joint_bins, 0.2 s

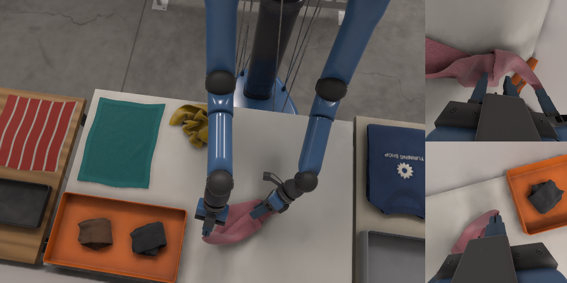R joints -7 43 55 -12 -64 14, 793 -163 985, 56 -11 -82, -11 -99 6, 3. L joints -9 30 55 40 -53 45, 700 1 894, 46 -59 -66, 58 -37 73, 36. Torso joints 742. Base. Camera 833 -123 2039, -31 -6 -95, -14 99 -1

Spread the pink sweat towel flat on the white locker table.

128 128 129 128 128 128 0 127 133 116 133 134 122 98 128 128 128 128
